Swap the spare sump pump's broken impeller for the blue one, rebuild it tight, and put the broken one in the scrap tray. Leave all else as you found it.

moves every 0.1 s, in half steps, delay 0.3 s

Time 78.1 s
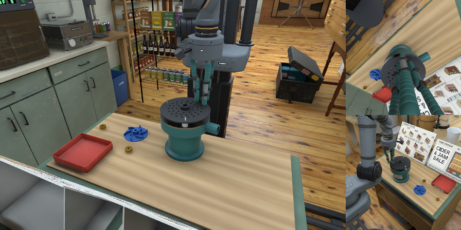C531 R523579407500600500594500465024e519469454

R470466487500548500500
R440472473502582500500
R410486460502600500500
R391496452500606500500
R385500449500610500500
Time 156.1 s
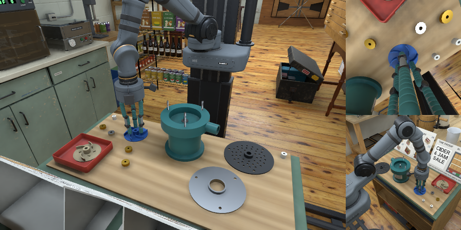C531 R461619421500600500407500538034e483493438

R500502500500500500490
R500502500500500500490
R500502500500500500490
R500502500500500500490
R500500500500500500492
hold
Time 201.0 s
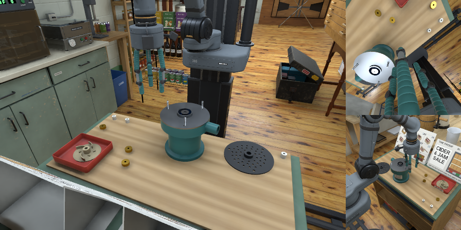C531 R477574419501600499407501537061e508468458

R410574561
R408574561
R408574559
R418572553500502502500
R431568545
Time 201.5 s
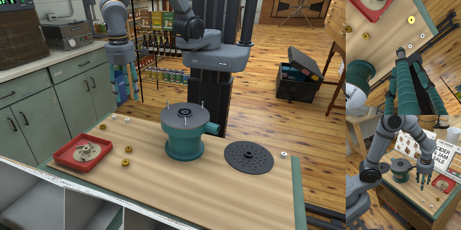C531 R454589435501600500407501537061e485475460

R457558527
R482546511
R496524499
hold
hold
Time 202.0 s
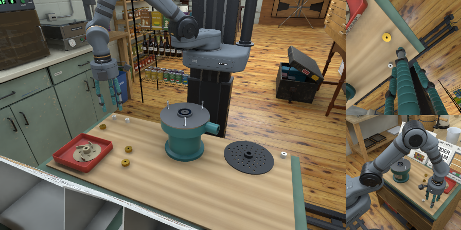C531 R432610450502600500407502538061e462488463

hold
R502518500500500502467
R502534500
R500536500
R498530500
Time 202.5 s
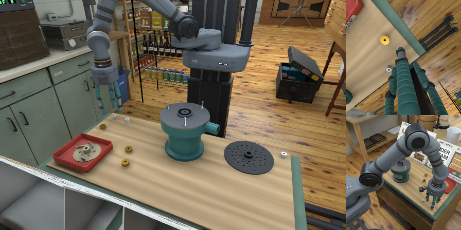C531 R432613450501600500408501538061e461489462

R500522500
R500514500
R500506500
R500502500
hold
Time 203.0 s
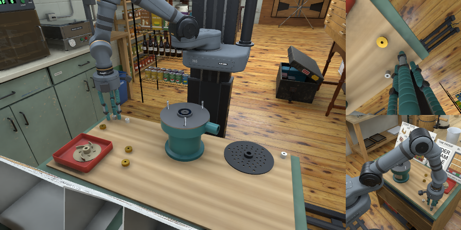C531 R432621450500600500408500538034e457495461

hold
R500500500500500500484
hold
hold
hold
hold
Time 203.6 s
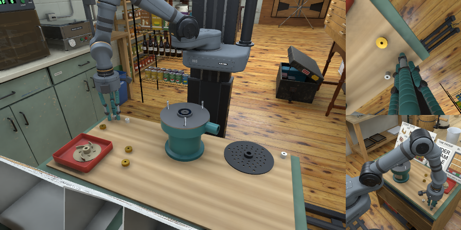C531 R432622450500600500408500538027e457495460

hold
R500494500500500500494
R500484500
R504460499
R509428493
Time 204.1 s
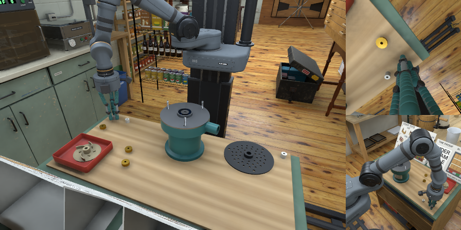C531 R432622450500600500408500538016e457495460

R525408482
R555406465
R576412448
R585418442
R590422441
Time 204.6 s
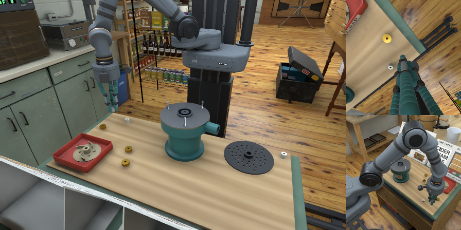C531 R433610449499600499408499538016e465485463

R590422441
R590422441
R592422439
R594430437
R597440434
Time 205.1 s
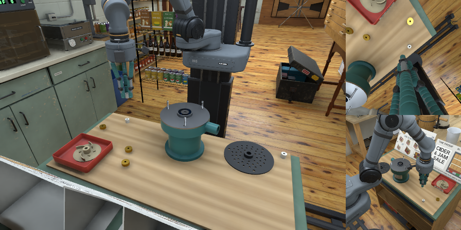C531 R456585434499600500408499538016e492472461

R597456434
R595478435
R580494447
R555504463
R530506479498500498500
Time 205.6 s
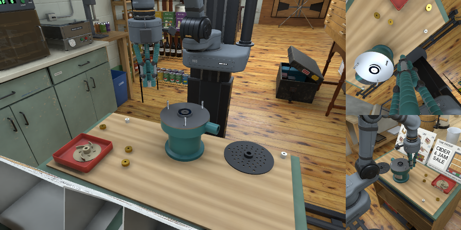C531 R481568417499600500408499538016e512467460

R512506492
hold
hold
hold
R500520500
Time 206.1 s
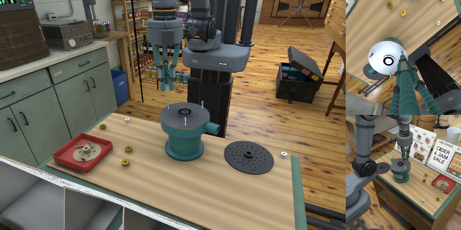C531 R494568408500600500408500538016e518468455

R498540500
R498546500
R500540500
R500528500
R500518500
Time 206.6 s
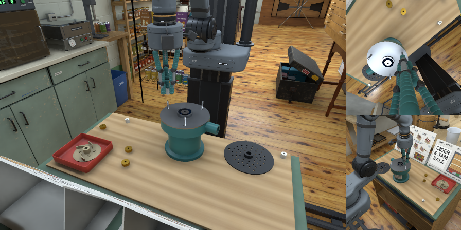C531 R494572408500600500408500538016e517469453

R500508500
hold
hold
R500516500
R500532500
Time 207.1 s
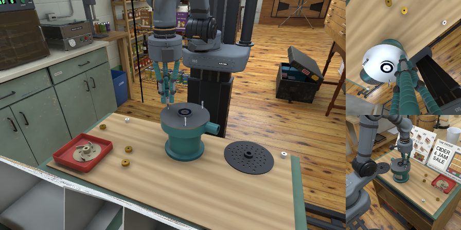C531 R494579408500600500408500538016e516470450

R500534500
R500526500
hold
R500506500
hold
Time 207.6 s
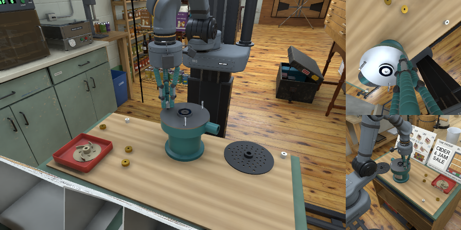C531 R494585408500600500408500538016e514471447

hold
R500506500500500500513
hold
hold
hold
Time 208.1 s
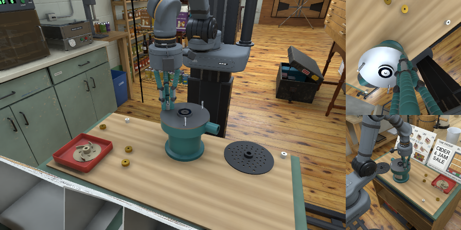C531 R494586408500600500408500538016e514471446

hold
hold
R500490498
R500472498
R509450497
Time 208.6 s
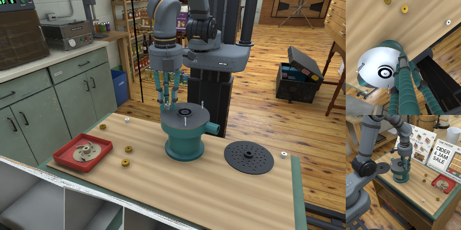C531 R494586408500600500408500538029e514472446

R521434496
R553442489
R593466478
R621488470
R627496469
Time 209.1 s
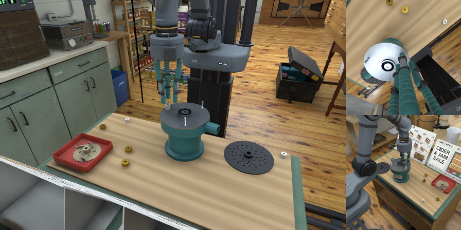C531 R496576408500600499408500538029e518469452

R627500471502500498500e569502479
R625502471
R625510471
R623522471
R617538472
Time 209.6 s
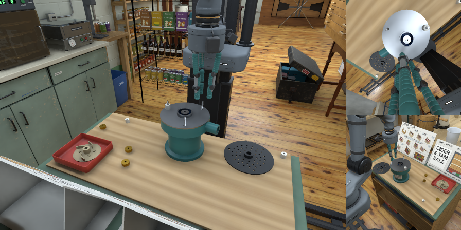C531 R522572401499600500408499538029e535468451

R610556475
R604570474
R600578475
R598580476
R598578476
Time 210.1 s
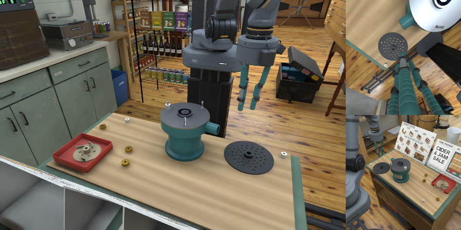C531 R555578394499600501408499538029e552472440

R591576477
R579576479
R555566485
R528552491
R507534495
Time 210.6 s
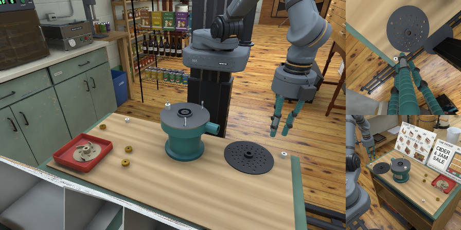C531 R584601387499600501408499538029e571486426

hold
R498502500
hold
hold
R500518498
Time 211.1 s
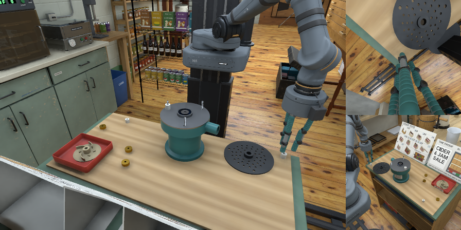C531 R592613385500600501408499538029e578495421

R500534498
R500538500
R500530500
R500522500
R500514500
